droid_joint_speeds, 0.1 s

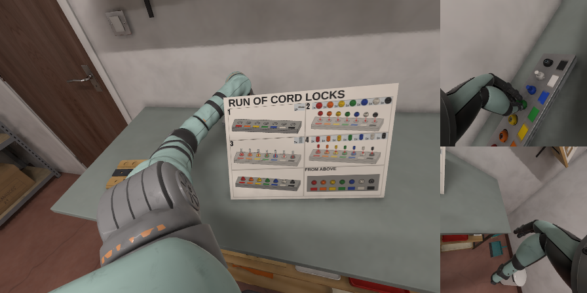R joints 104 82 -65 132 -129 103 -135, 429 -185 278, -1 0 -100, 100 0 -1, 81, tips 13 -10 103, 18 89 104, 3 90 105. L joints 22 60 14 70 67 -81 36, 503 647 45, 0 0 -100, -86 -51 0, 3, tips 12 -31 105, 20 -45 105, 5 -48 105. Torso joints 228. Base. Head 62 39. Camera 107 77 517, 26 68 -68, 88 -46 -13

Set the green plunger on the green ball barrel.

[0.00, 0.00, 0.00, 0.00, 0.00, 0.00, 0.00, 0.00, 0.000, 0.000, 0.000, 0.000, 0.000, 0.000, 0.000, 0.000, 0.000, 0.00, 0.00, 0.00, 0.00, 0.00, 0.00, 0.00, 0.93, 0.000, 0.000, 0.000, 0.007, -0.014, 0.001, 0.000, 0.000, 0.000, 0.000, 0.000, 0.000, 0.00, 0.00, 0.00]
